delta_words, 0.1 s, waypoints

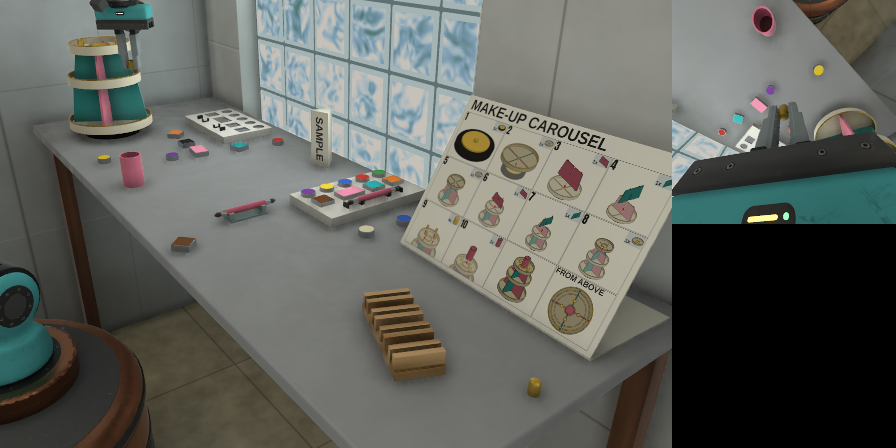R -454 277 1412, 1 100 0, -100 1 4, 14. Base. Camera 516, 0 43 90, 100 0 0

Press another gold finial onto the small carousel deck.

R left 47 up 15 away 72 ccw 3 tipleft 1 close 14 B500500500
